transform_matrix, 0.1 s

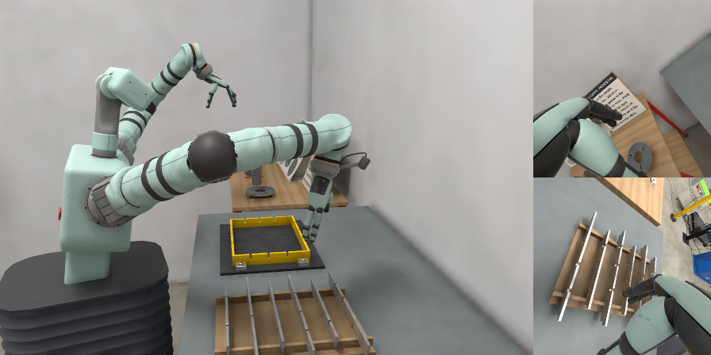R 499 -401 182, 17 36 -92, -72 -58 -37, 81, tips 13 -10 103, 18 89 104, 3 90 105. L 476 296 392, 0 0 -100, -100 0 0, 81, tips 13 10 103, 18 -89 104, 3 -90 105. Base. Camera 76 -1152 529, 36 90 -27, 93 -37 -2
right matrix: 0.668 -0.724 0.171 0.499 -0.726 -0.583 0.365 -0.401 -0.164 -0.368 -0.915 0.182; gripper: 0.081; thumb: 0.013 -0.010 0.103; index: 0.018 0.089 0.104; middle: 0.003 0.090 0.105
left matrix: 0.000 -1.000 0.001 0.476 -1.000 0.000 -0.001 0.296 0.001 -0.001 -1.000 0.392; gripper: 0.081; thumb: 0.013 0.010 0.103; index: 0.018 -0.089 0.104; middle: 0.003 -0.090 0.105
base: 0.000 0.000 0.000

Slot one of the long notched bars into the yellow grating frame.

right matrix: 0.181 -0.975 0.129 0.452 -0.974 -0.160 0.158 -0.459 -0.134 -0.155 -0.979 0.136; middle: 0.003 0.089 0.105
left matrix: 0.001 -1.000 0.000 0.476 -1.000 -0.001 -0.001 0.295 0.001 0.000 -1.000 0.392
